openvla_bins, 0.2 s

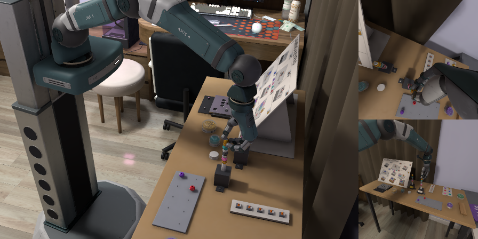R 138 55 1056, -47 43 77, 61 79 -6, 7, tips 12 35 124, 23 53 124, 7 60 125. Camera 828, 1 -81 -58

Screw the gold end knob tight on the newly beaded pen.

127 129 127 127 192 173 0 128 128 128 128 128 128 128 128 128
